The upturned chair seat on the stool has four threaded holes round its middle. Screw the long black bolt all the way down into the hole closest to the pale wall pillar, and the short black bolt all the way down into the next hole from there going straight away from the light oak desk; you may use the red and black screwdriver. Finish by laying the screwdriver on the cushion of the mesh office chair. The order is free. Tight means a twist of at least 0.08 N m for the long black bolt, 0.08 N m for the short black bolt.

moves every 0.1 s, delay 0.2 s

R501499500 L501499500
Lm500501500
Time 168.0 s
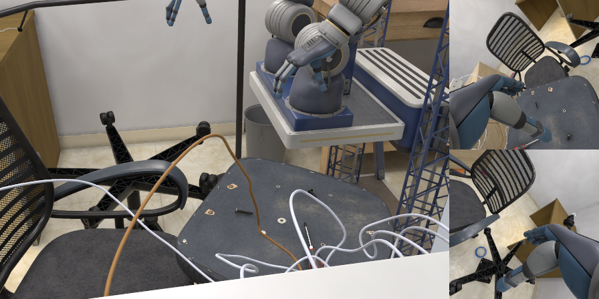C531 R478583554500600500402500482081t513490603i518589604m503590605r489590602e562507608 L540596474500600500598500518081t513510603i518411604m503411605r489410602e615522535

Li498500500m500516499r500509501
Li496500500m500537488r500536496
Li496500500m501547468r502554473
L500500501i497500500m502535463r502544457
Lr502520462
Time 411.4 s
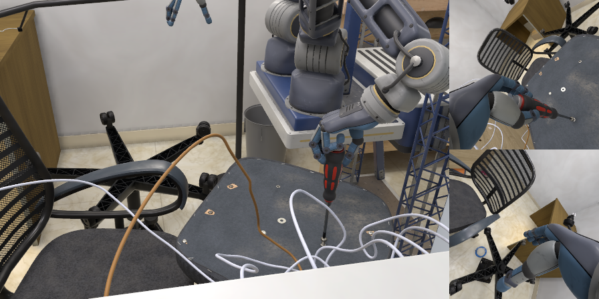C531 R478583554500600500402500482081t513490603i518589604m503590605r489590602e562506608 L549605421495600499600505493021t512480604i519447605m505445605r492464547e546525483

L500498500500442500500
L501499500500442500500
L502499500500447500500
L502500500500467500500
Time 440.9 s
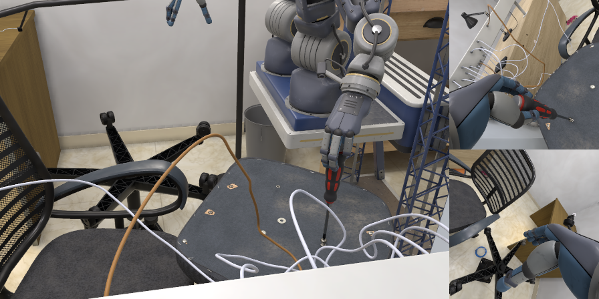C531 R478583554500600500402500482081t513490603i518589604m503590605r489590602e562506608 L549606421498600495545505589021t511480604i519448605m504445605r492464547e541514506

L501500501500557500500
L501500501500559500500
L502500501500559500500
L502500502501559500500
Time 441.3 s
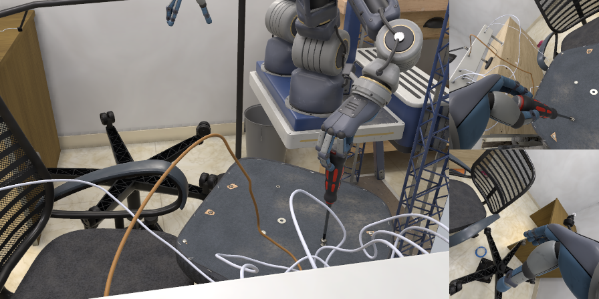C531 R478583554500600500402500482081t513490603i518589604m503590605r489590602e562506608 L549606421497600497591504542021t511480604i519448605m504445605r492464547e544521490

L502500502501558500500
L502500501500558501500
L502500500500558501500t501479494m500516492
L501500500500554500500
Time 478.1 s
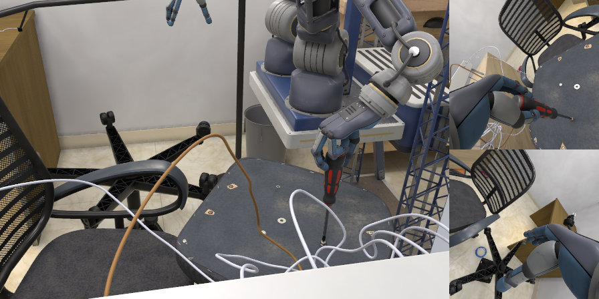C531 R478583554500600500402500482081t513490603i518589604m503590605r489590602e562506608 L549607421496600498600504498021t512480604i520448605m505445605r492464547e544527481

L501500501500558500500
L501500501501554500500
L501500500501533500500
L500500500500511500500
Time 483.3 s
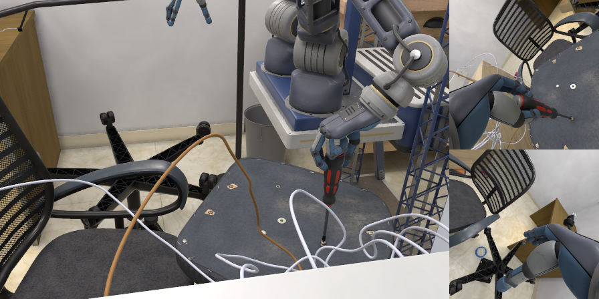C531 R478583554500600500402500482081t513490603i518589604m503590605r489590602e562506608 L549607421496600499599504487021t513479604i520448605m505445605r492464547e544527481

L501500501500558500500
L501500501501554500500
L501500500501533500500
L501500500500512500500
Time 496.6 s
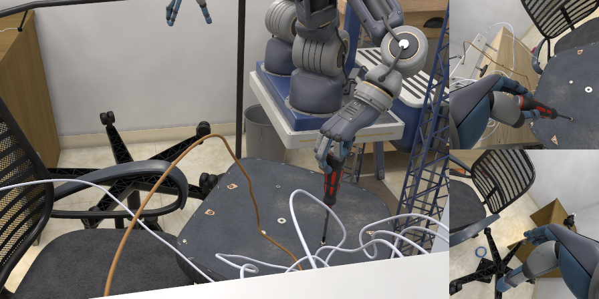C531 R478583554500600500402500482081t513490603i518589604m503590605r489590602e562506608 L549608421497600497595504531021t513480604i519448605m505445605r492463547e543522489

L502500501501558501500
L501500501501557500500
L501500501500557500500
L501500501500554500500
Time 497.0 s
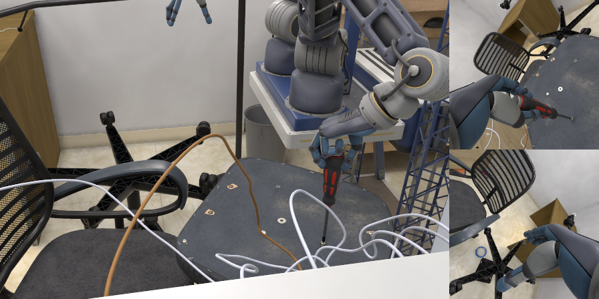C531 R478583554500600500402500482081t513490603i518589604m503590605r489590602e562506608 L549608422496600502585504447021t513480604i519448605m505445605r492464547e545533474

L501499501500534500500
L500498501500508500500
L500498501500477501500
L500498500500454501500
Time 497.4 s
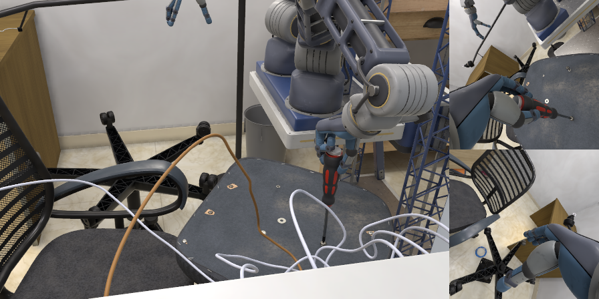C531 R478583554500600500402500482081t513490603i518589604m503590605r489590602e562506608 L549608422497600503549504413021t513480604i519448605m505445605r492464547e543538470

L501498500500444500500
L500498500500442500500
L500498500500442500500
L500498500500442500500
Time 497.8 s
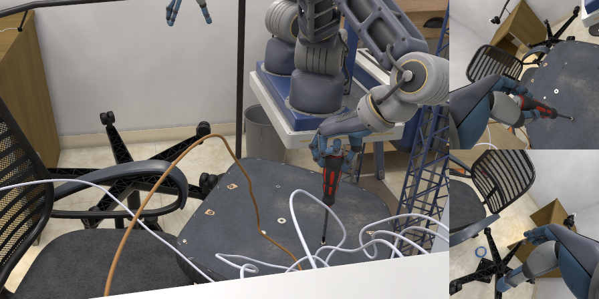C531 R478583554500600500402500482081t513490603i518589604m503590605r489590602e562506608 L549608422496600500596504471021t513480604i519448605m505445605r492464547e544530478

L500498500500442500500
L501498500499442500500
L501499500499442500500
L501499500500446500500
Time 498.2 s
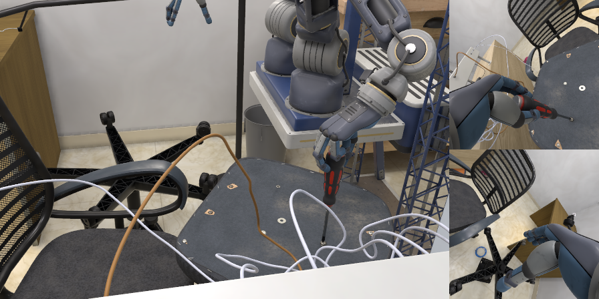C531 R478583554500600500402500482081t513490603i518589604m503590605r489590602e562506608 L549608421497600497583505555021t513480604i519448605m505445605r492464547e541519494

L502500500500467500500
L501500500499493500500
L500500500499523499500
L500500500500546499500
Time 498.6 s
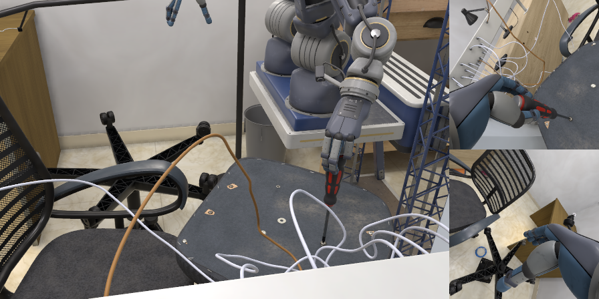C531 R478583554500600500402500482081t513490603i518589604m503590605r489590602e562506608 L549608421498600495547505588021t513480604i519448605m505445605r492464547e540515505

L501500500500557500500
L501500501500559500500
L502500502500559500500
L502500502501558501500
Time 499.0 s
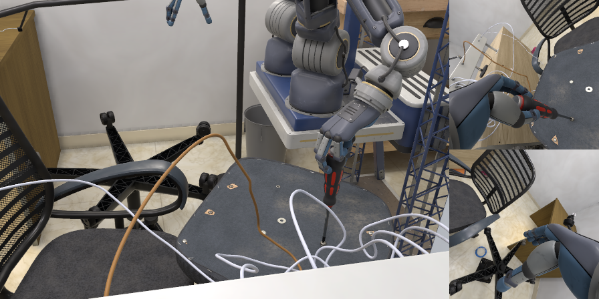C531 R478583554500600500402500482081t513490603i518589604m503590605r489590602e562506608 L548608421497600497595504531021t513480604i519448605m505445605r492464547e543522489

L502500501501558501500t500478493i500504499
L501500501500558500500
L501500501500558500500
L501500501501553500500
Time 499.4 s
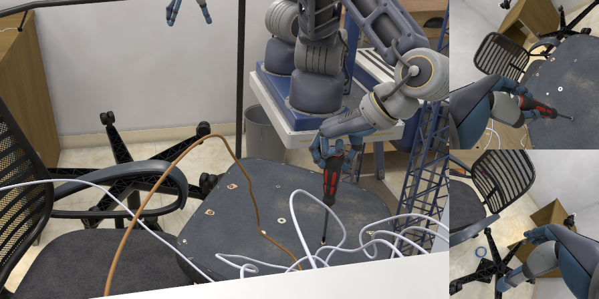C531 R478583554500600500402500482081t513490603i518589604m503590605r489590602e562506608 L549608422496600501584504446021t513480604i520448605m505445605r492464547e545533474

L501500500500533500500
L500500500500512500500
hold
hold
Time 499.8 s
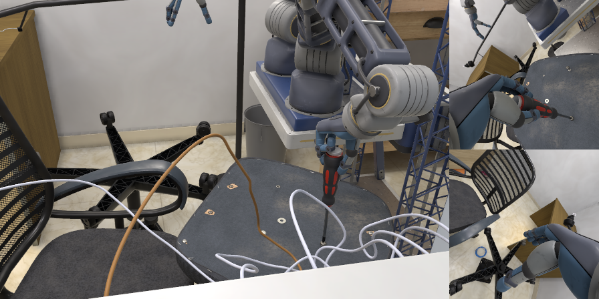C531 R478583554500600500402500482081t513490603i518589604m503590605r489590602e562506608 L549608422497600504547505412021t513480604i520448605m505445605r492464547e542539470

L501498501
L501498501500496500500
L500498501500476500500
L500498501499454500500
L501498500499443501500
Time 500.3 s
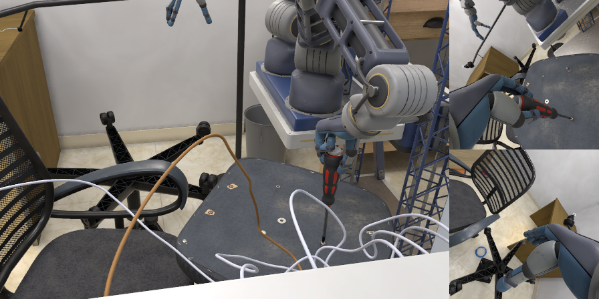C531 R478583554500600500402500482081t513490603i518589604m503590605r489590602e562506608 L549608422497600504552505415021t513480604i520448605m505445605r492464547e543537471

L500498500500442501500
L500498500500442500500
L500498500500442500500
L500498500500443501500
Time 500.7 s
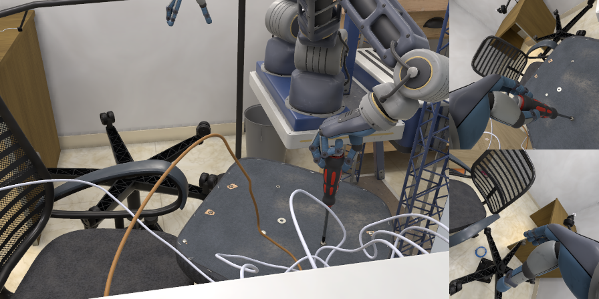C531 R478583554500600500402500482081t513490603i518589604m503590605r489590602e562506608 L549608421495600500598504482021t512480604i520448605m505445605r492463547e544527481

L501498500500443500500
L501499500500442500500
L501499500499446500500
L502500500500467500500
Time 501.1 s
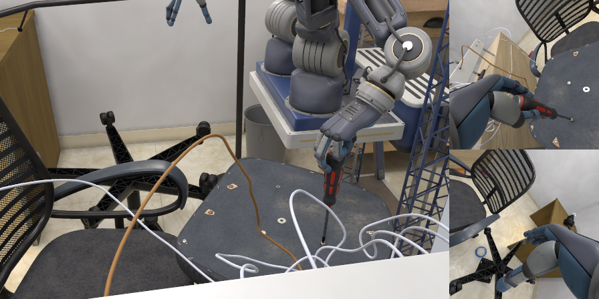C531 R478583554500600500402500482081t513490603i518589604m503590605r489590602e562506608 L549608421497600496577505564021t513480604i520448605m505445605r492463547e541517499

L501501500500493499500
L500501500499523499500
L500500500500546499500
L501500500500556500500
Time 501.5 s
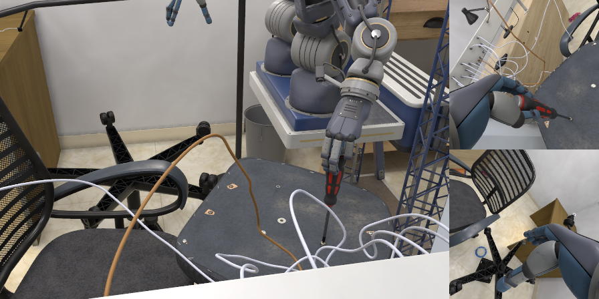C531 R478583554500600500402500482081t513490603i518589604m503590605r489590602e562506608 L549608421498600495551505586021t513480604i520448605m505445605r492464547e540515502

L501500501500559500500
L502500502500559500500
L502500502501559500500
L502500501501559501500
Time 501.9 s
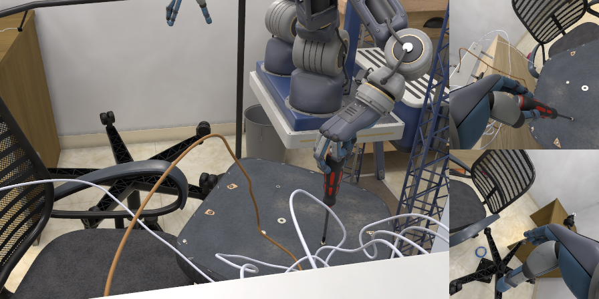C531 R478583554500600500402500482081t513490603i518589604m503590605r489590602e562506608 L548608421496600497598504521021t513480604i520448605m505445605r492464547e544525485

L502500501500558501500
L502500501500558500500
L501500501500554500500
L501499500500533500500
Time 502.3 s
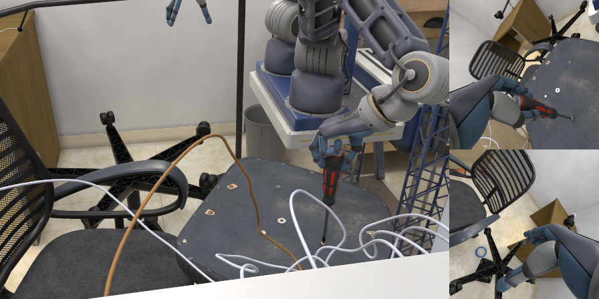C531 R478583554500600500402500482081t513490603i518589604m503590605r489590602e562506608 L549608422496600501578504438021t513480604i520448605m505445605r492464547e544535472

L500498500500508500500
L500498501500478500500
L500498501500454500500
L500498500500443500500
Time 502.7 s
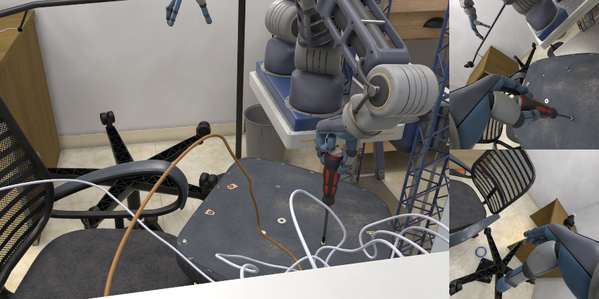C531 R478583554500600500402500482081t513490603i518589604m503590605r489590602e562506608 L549608422497600503552504415021t512480604i520448605m505445605r492463547e543537471

L500498500500441501500
L500498500499442501500
L500498500500442500500
L500498500500442500500
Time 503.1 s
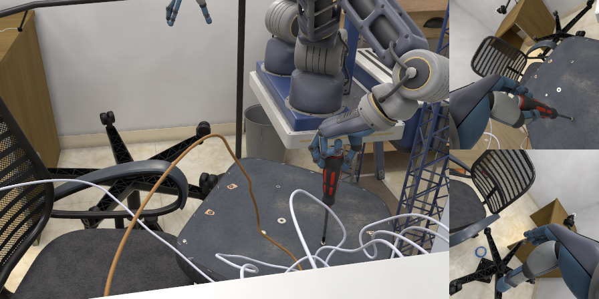C531 R478583554500600500402500482081t513490603i518589604m503590605r489590602e562506608 L549608421495600500598505482021t512480604i520448605m505445605r492464547e544527481

L501498500500443500500
L501499500500443500500
L501499500500446500500
L502500500499466500500
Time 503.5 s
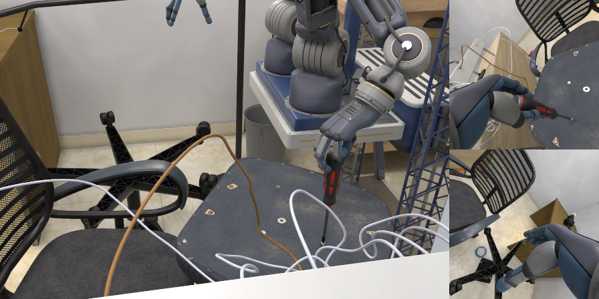C531 R478583554500600500402500482081t513490603i518589604m503590605r489590602e562506608 L549608421497600496577505564021t512480604i520448605m505445605r492464547e541517499

L502501500499492499500
L501500500500523499500
L499500500500547500500
L501500500500557500500
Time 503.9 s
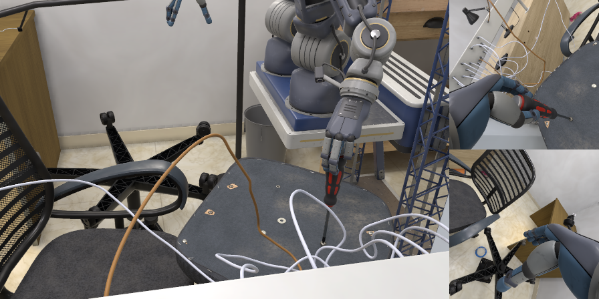C531 R478583554500600500402500482081t513490603i518589604m503590605r489590602e562506608 L549608421498600495551505586021t513480604i520448605m505445605r492464547e540515502

L502500501500559500500
L502500502500559500500
L501500502500558500500
L501500501501558500500
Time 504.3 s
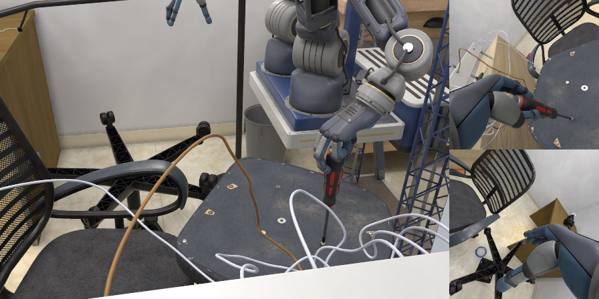C531 R478583554500600500402500482081t513490603i518589604m503590605r489590602e562506608 L549608421496600497598504520021t513480604i520448605m505445605r492464547e544525485

L502500501501558500500
L502500501500558501500
L501500501500554501500
L501500500500533500500
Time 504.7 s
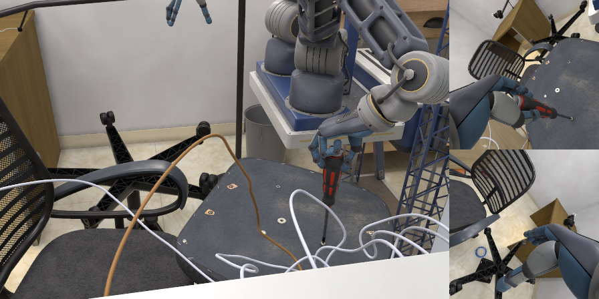C531 R478583554500600500402500482081t513490603i518589604m503590605r489590602e562506608 L549608422496600502578504438021t512480604i520448605m505445605r492463547e544536472

L500500500500511500500
hold
L501500501500500500500
hold
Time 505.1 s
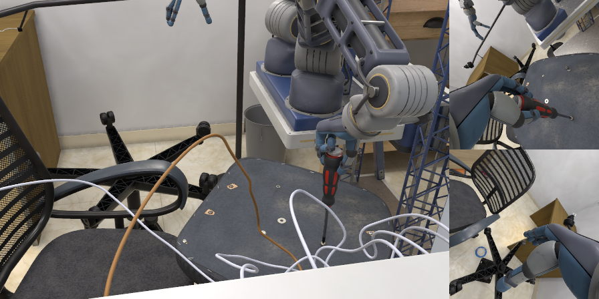C531 R478583554500600500402500482081t513490603i518589604m503590605r489590602e562506608 L549608422497600503547504412021t512480604i520448605m505445605r492464547e543538470

hold
L500498501
L500497501500496500500
L500498500500476500500
L500499500500454500500
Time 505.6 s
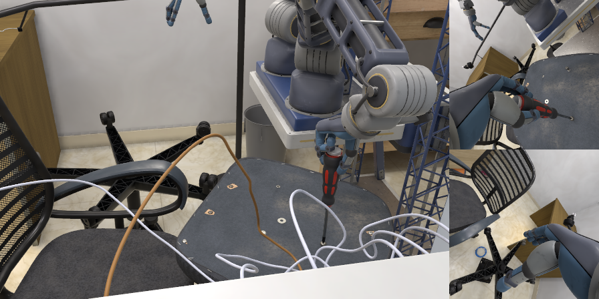C531 R478583554500600500402500482081t513490603i518589604m503590605r489590602e562506608 L549608422497600503549504413021t512480604i520448605m505445605r492464547e542538470

L501498500500443500500
L500498500500442501500
L500498500499442501500
L500498500500442500500
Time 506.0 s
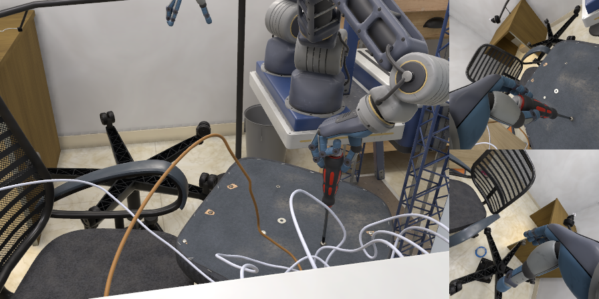C531 R478583554500600500402500482081t513490603i518589604m503590605r489590602e562506608 L549608421495600500596505471021t512480604i520448605m505445605r492464547e544530478

L500498500500443500500
L501499500500443500500
L501499500500442500500
L501499500500446500500
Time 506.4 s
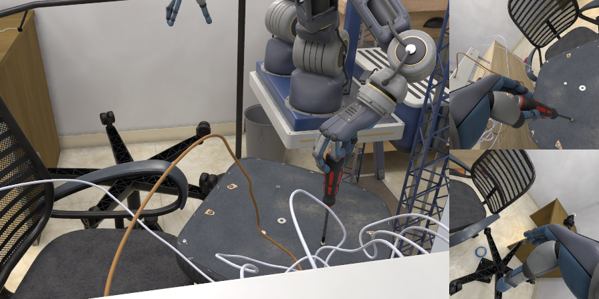C531 R478583554500600500402500482081t513490603i518589604m503590605r489590602e562506608 L548608421496600497584505555021t512480604i520448605m505445605r492464547e541519494

L502499500499467500500
L502500500499492499500
L501501500500522499500
L500500500500547499500
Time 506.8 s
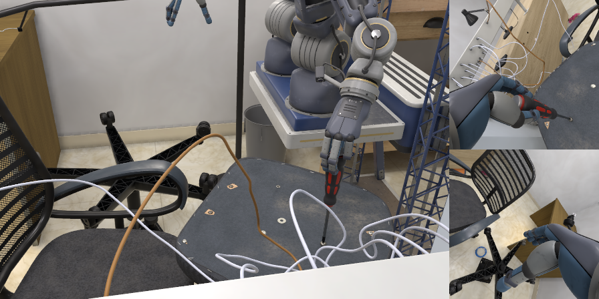C531 R478583554500600500402500482081t513490603i518589604m503590605r489590602e562506608 L549608421498600495547505588021t512480604i520448605m505445605r492463547e540515505

L501500501500557500500
L501500502500559500500
L502500502500559500500
L502500501501559501500
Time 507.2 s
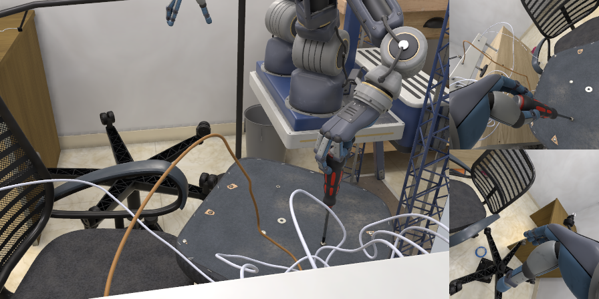C531 R478583554500600500402500482081t513490603i518589604m503590605r489590602e562506608 L548608421497600497595504531021t512480604i520448605m505445605r492463547e543522489

L502500501501558500500
L501500501500558500500
L501500501500558500500
L502500501501553500500
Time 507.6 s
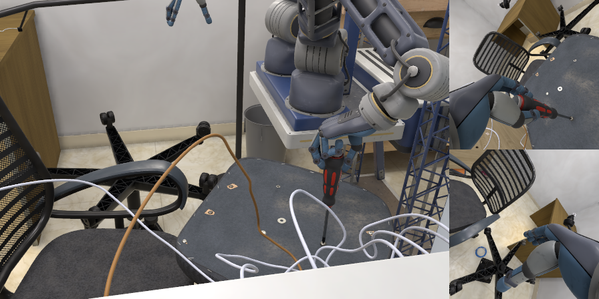C531 R478583554500600500402500482081t513490603i518589604m503590605r489590602e562506608 L549608422496600501584504446021t512480604i520448605m505445605r492463547e545533474

L501499500501533500500
L500498500500508500500
L500498501499478500500
L500498501499454501500
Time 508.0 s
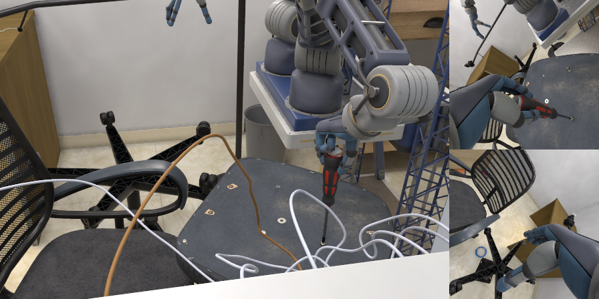C531 R478583554500600500402500482081t513490603i518589604m503590605r489590602e562506608 L549608422497600504549504413021t512480604i520448605m505445605r492464547e543538470

L500498500500443501500
L500498500500441500500
L500498500500442500500
L501498500500442501500
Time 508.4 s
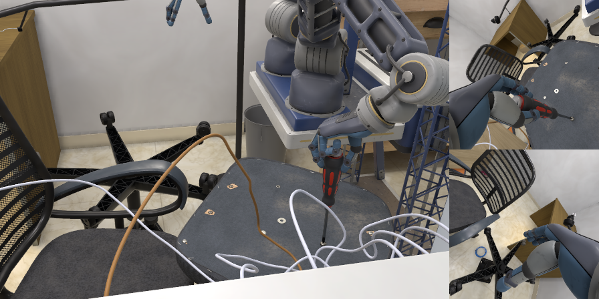C531 R478583554500600500402500482081t513490603i518589604m503590605r489590602e562506608 L549608421496600500596504471021t512480604i520448605m505445605r492464547e544530478

L501498500500442500500
L500498500500443500500
L500499500499443500500
L502499500499446500500
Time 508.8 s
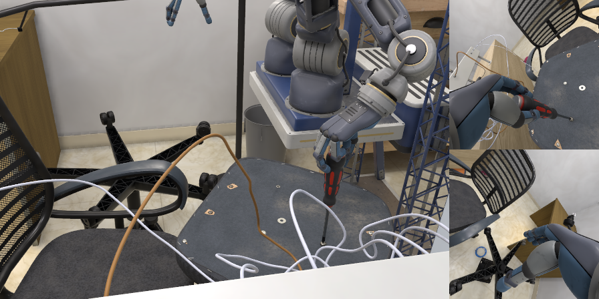C531 R478583554500600500402500482081t513490603i518589604m503590605r489590602e562506608 L548608421496600497583505555021t512480604i520448605m505445605r492464547e541519494

L502500500500466500500
L501501500500492500500
L501500500500523499500
L500500500500547499500
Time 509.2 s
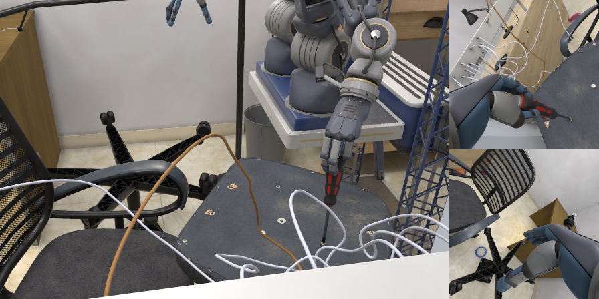C531 R478583554500600500402500482081t513490603i518589604m503590605r489590602e562506608 L549608421498600495546505588021t512480604i520448605m505445605r492464547e540515504

L501500501500557500500
L501500502500559500500
L502500501500559500500
L502500501500558501500
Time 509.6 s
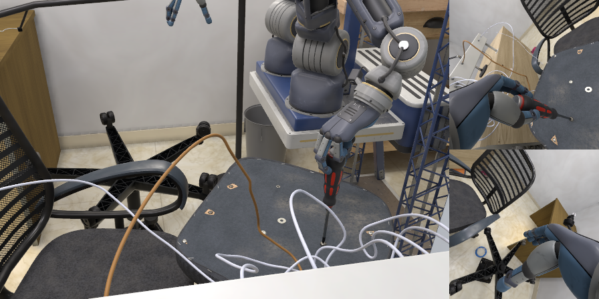C531 R478583554500600500402500482081t513490603i518589604m503590605r489590602e562506608 L548608421497600497595504531021t512480604i520448605m505445605r492464547e543522489

L502500501501558501500
L501500501500558500500
L501500501500558500500
L501500501500554500500
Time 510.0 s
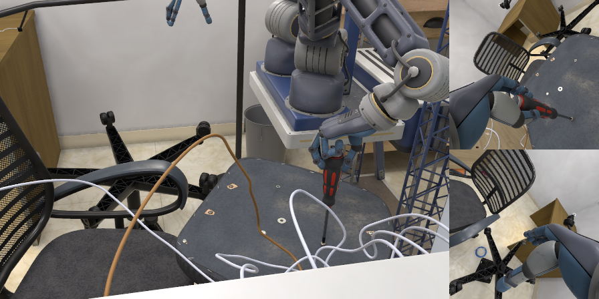C531 R478583554500600500402500482081t513490603i518589604m503590605r489590602e562506608 L549608422496600501584504446021t512480604i520448605m505445605r492464547e545533474

L501500500500533500500
L501500500500511500500
L501500501
hold
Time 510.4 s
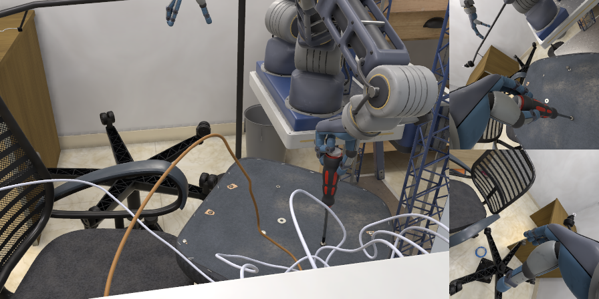C531 R478583554500600500402500482081t513490603i518589604m503590605r489590602e562506608 L549608422497600503547504412021t512480604i520448605m505445605r492464547e543538470

hold
L500498501500500500500
L500498501500496500500
L500498500500476500500
L501498500500454501500
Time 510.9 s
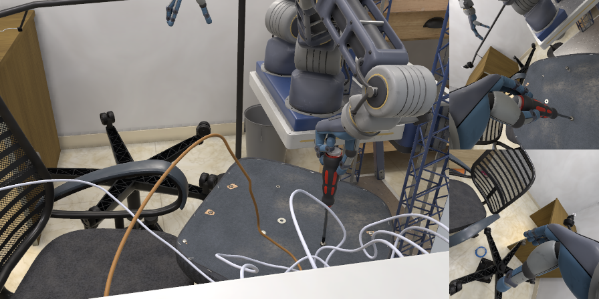C531 R478583554500600500402500482081t513490603i518589604m503590605r489590602e562506608 L549608422497600503549504413021t512480604i520448605m505445605r492464547e542538470

L501498501500444501500
L500498500500442500500t502478493
L500498500500442500500
L500498500500442500500
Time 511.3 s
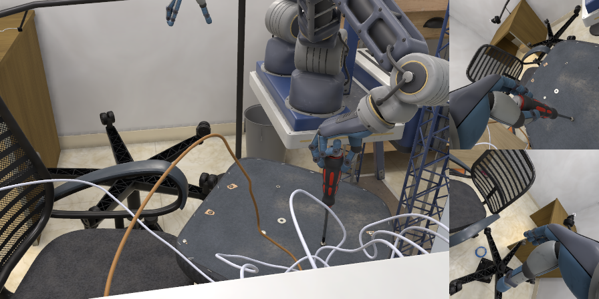C531 R478583554500600500402500482081t513490603i518589604m503590605r489590602e562506608 L549608422495600500596504471021t512480604i520448605m505445605r492463547e544530478

L500498500500443500500
L501498500499443500500
L501499500499442500500
L501499500500446500500
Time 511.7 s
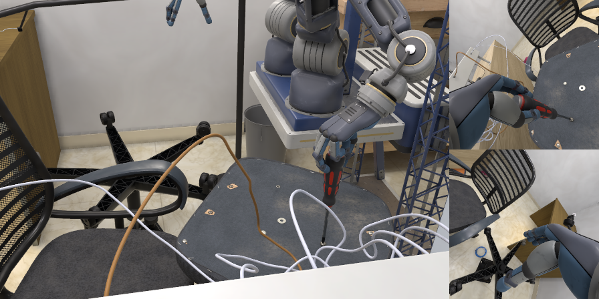C531 R478583554500600500402500482081t513490603i518589604m503590605r489590602e562506608 L548608421497600496584505555021t513480604i520448605m505445605r492464547e542519494

L502500500500467500500
L502501500500492500500
L501501500500523499500
L499500500499547499500
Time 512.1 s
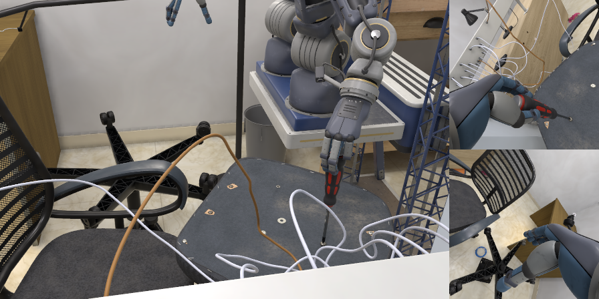C531 R478583554500600500402500482081t513490603i518589604m503590605r489590602e562506608 L549608421498600495547505588021t513480604i520448605m505445605r492464547e540515504

L501500501500557500500
L501500501500558500500
L502500502500559500500
L502500502501559500500
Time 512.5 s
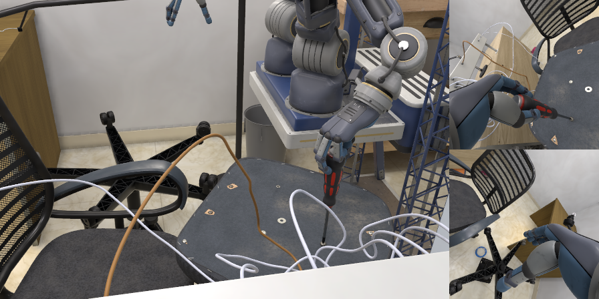C531 R478583554500600500402500482081t513490603i518589604m503590605r489590602e562506608 L548608421497600497595504531021t514480604i520448605m505445605r492464547e543522489

L502500501501558500500t499478493i499505499
L501500501500558501500
L502500501500558501500
L502500500501554500500
